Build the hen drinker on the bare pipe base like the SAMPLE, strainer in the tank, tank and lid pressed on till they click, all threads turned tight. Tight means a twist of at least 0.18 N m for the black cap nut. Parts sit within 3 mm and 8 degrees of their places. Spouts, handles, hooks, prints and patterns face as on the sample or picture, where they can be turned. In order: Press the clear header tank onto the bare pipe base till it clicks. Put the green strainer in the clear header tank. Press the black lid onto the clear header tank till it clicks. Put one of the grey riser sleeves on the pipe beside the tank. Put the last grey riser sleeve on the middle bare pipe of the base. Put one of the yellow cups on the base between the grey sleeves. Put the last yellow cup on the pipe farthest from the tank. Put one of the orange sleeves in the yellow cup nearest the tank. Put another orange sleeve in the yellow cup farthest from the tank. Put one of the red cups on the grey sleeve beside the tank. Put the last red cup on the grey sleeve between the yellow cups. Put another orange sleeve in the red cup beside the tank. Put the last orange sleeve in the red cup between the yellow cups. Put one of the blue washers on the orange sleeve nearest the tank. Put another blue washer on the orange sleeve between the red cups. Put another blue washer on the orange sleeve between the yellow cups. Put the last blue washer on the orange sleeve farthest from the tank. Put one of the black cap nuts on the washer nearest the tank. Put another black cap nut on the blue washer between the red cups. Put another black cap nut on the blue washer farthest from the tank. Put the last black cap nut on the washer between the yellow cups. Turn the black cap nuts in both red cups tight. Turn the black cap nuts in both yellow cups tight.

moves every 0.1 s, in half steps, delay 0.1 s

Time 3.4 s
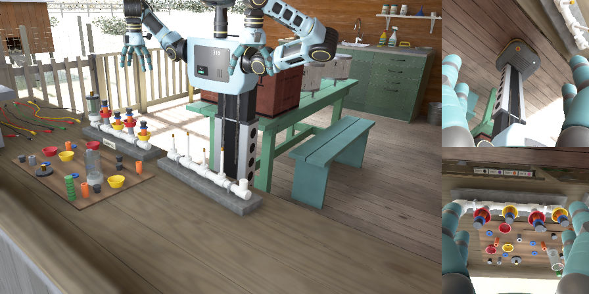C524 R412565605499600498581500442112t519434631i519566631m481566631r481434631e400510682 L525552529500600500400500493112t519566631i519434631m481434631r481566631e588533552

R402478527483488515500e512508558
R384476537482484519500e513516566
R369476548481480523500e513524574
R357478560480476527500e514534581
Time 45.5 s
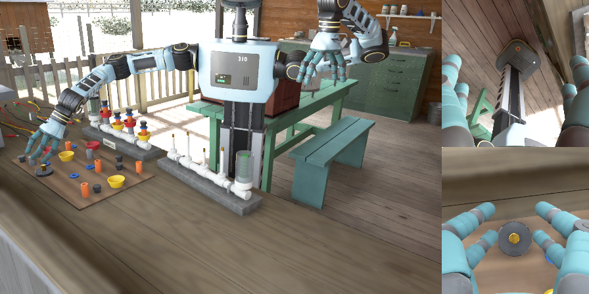C524 R346626511453575454430500572039t518473631i519528631m481528631r481472631e394567608 L577552506500600500407500463112t519566631i519434631m481434631r481566631e630532548

R507550504t500512500i500487500m500489500r500512500
R505544503t500505500i500494500m500489500r500511500
R502526502t500505500i500494500m500496500r500505500
Rt500504500i500495500m500496500r500505500
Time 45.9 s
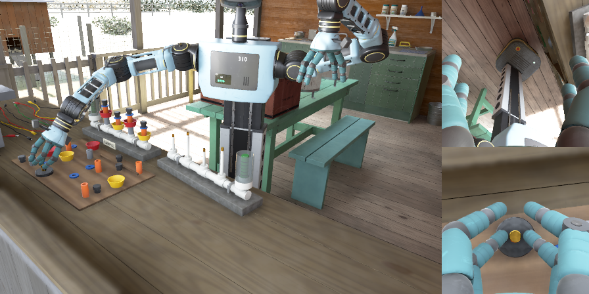C524 R347632511453575454431500572017t518483631i519517631m481516631r481484631e394569608 L577552506500600500407500462112t519566631i519434631m481434631r481566631e630532548

R502504502t500502499i500496499m500498499r500503499
Rt500504498i500492497m500493498r500508497
Rt500507497i500488494m500487495r500513494
Rt500508496i500487493m500485493r500515493
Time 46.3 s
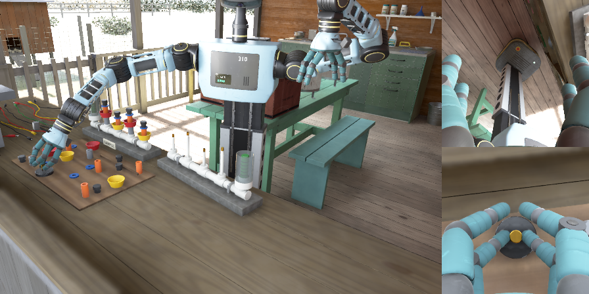C524 R347633512453575454430500572006t518488630i519510630m481514631r481487631e394570607 L577552506500600500407500463112t519566631i519434631m481434631r481566631e630532548

Ri500491496m500486494
Rt500503499
Rt500497501i500504501m500495498r500505498
Rt500495502i500506502m500498499r500502499
R502490500i500506502
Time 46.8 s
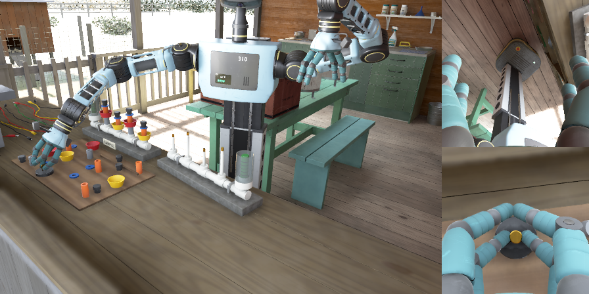C524 R347634511453575454430500572001t518489629i519507628m481514630r481487630e394570607 L577552506500600500407500463112t519566631i519434631m481434631r481566631e630532548

R502482500t500501500i500499500m500492497r500508497
R502470500t500507497i500491496m500486494r500515494
R502462502i500490496m500485494
R502462502i500493497m500486494
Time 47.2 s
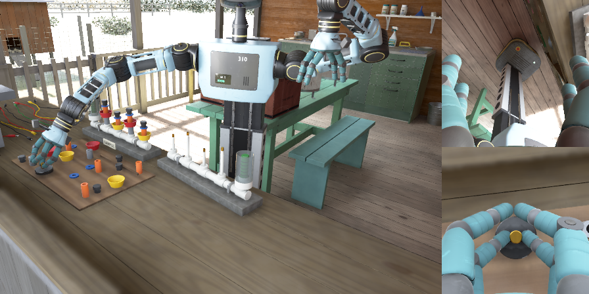C524 R347630511453575454430500572000t518492628i519504627m481514630r481488630e394568608 L577552506500600500407500462112t519566631i519434631m481434631r481566631e630532548

R502468502t500501500i500499499m500490496r500510496
R500478502t500495502i500506502m500498499r500502499
hold
Rt500498501i500503501m500495498r500505498
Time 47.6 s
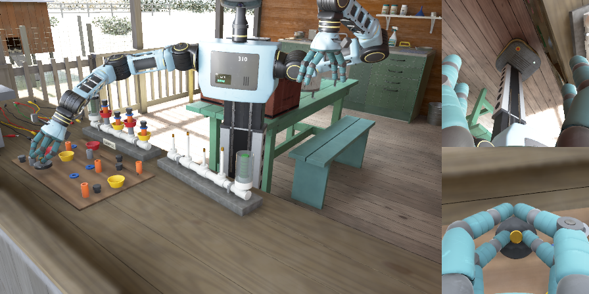C524 R347626511453575454430500572001t518490629i519507628m481515630r481487630e394567609 L577552506500600500407500463112t519566631i519434631m481434631r481566631e630532548

Rt500504499i500495498m500488496r500511496
Rt500507497i500490496m500485494r500514494
Rr500514494
R504498501
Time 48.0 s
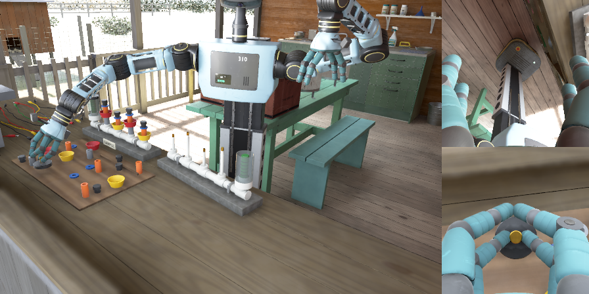C524 R347626511453575454430500572000t518492628i519504627m481514630r481487630e394567609 L577552506500600500407500463112t519566631i519434631m481434631r481566631e630532548

R515496497500498500500t500497501i500504501m500495498r500505498
R532492492500496500500t500495502i500507503m500498500r500502500
R559484484500490500500t500496502
R585478477500486500500t500501500i500499500m500492497r500508497
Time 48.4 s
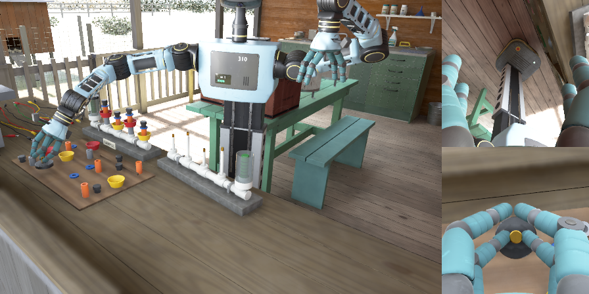C524 R349626511453575454430500571003t518488629i519508628m481515631r481487631e394567609 L577552506500600500407500462112t519566631i519434631m481434631r481566631e630532548

R609472470500482500500t500507497i500490496m500485494r500515494
R624466465500480500500r500515493
R633464460500480500500m500486494
R637464459500478500500t500501500i500499499m500490496r500510496
